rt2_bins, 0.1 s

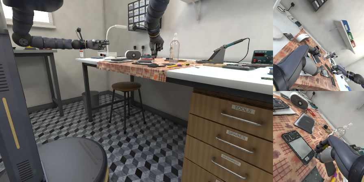R 597 -135 816, 15 9 -98, 87 46 18, 3, tips 15 37 124, 24 56 126, 6 55 125, -10 43 56, -22 42 51. L 470 230 905, 29 -96 0, -96 -29 0, 35, tips 15 -22 124, 24 -72 125, 6 -72 125, -10 -40 66, -22 -39 59. Base. Camera -69 -724 856, 63 72 -29, 75 -66 0

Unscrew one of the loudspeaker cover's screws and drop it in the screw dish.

0 128 128 128 127 128 142 255 128 128 128 128 128 128 128 128 128 128 128 128 128 128 128 128 128 128 128 128 128 163 128 128 128 128 128 128 128 128 128 128 128 128 128 128 128 128 128 128
